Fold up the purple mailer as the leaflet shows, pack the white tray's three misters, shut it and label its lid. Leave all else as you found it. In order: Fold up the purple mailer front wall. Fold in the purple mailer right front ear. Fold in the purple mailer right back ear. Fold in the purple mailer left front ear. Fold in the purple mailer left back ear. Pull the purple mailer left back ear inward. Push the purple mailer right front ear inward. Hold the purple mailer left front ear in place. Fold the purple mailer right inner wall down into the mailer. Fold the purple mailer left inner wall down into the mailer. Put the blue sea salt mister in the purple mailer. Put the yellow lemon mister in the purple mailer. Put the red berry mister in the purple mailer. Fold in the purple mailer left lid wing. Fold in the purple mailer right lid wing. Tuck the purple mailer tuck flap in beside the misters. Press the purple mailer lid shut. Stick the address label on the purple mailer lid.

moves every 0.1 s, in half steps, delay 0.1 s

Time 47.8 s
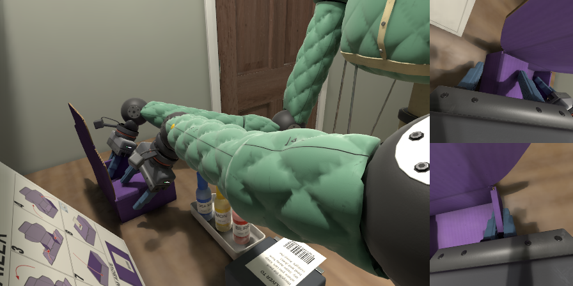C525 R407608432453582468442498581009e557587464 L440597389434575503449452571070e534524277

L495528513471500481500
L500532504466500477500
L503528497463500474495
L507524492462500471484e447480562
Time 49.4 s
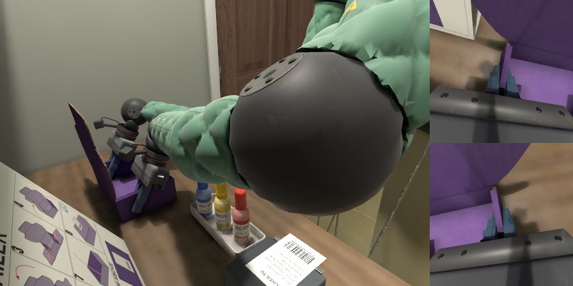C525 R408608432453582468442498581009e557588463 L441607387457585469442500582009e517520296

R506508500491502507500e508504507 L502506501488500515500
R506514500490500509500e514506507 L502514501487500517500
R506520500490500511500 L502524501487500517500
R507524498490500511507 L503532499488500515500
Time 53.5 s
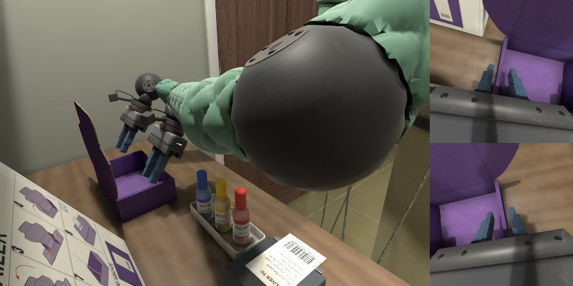C525 R419590441452581466442500582030e564590467 L451590394452581466443501582030e519516298

R482496564502506501500e477494525 L473496558502506501500 B489510517
R482498566500508500500e475494526 L471496562500508500500 B488511518
R481496571500508500500 L469496563500508500500 B488511518
R481496573500508500500 L469498563500508500500 B488511518
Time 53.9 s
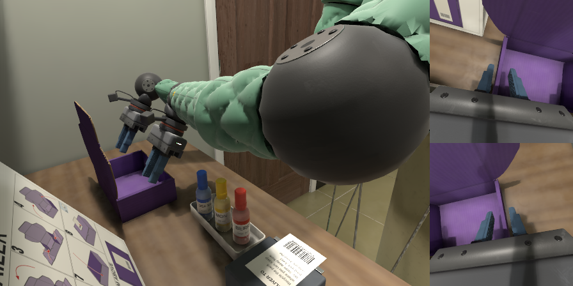C525 R419590440452581466442500582030e564589466 L451590394452581466442501582030e524516300

R481496571500508500500 L470498563499508502500 B488511518
R483498570500508500500 L471496562501508503500 B488511518
R483498568502506501500e477492531 L472496560502508501500 B489511518
R485496562502506501500e479490532 L474496554502506501500 B489510517
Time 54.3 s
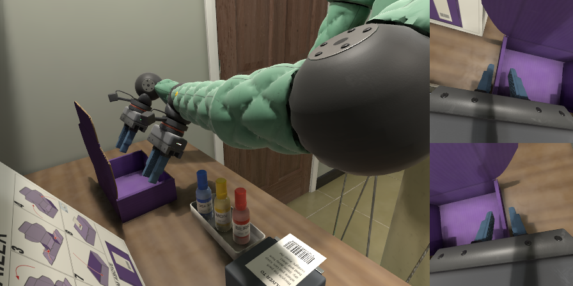C525 R419590441452581466442500582030e564589464 L451590395452581466443501582030e531517303

R484496558500506500500e478490527 L475496550500506500500 B490509515
R487496552500506500500e479492520 L480496548500506500500 B491509514
R488496549500506500500 L480496542 B492508512
R491496539 L483498532502504501500 B493506510
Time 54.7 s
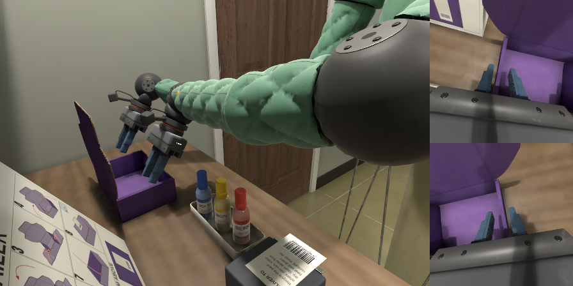C525 R419590440452581466442500581030e565588464 L451590394452581466442501582030e537516305

R492496528500502500500 L488496528 B495505508
R496496518502502501500 L494496517500502500500 B497503506
R498496511 L496498510500502500500 B498502503
hold
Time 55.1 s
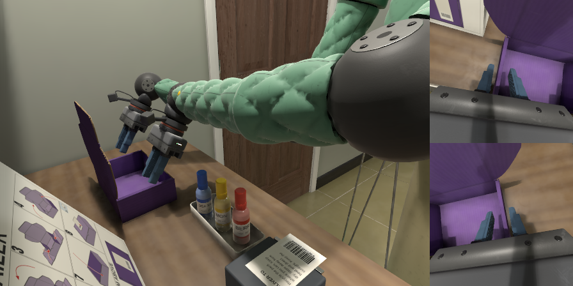C525 R419590440452581466442500581030e565587463 L451590394453581466442501582030e540516307

L503496499
hold
hold
R529480488 L508468495512492503500
R556468474498498503516 L514440490526482507500
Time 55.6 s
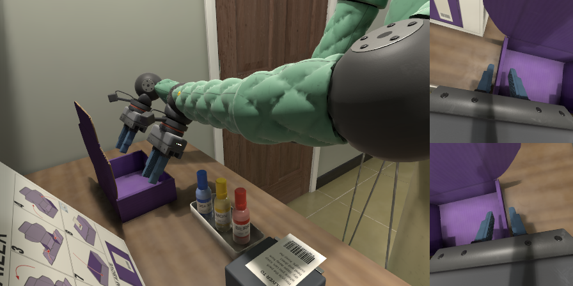C525 R419590440452581466442500581030e566587462 L451590394452581466442500582030e541516305

R586472457493494507500 L525432478546468510500
R595484454488492511500e580524489 L534444472557458510500
R565494468490494508500e553516514 L525468478543470506500
R526498488e511502540 L510488492518488502500
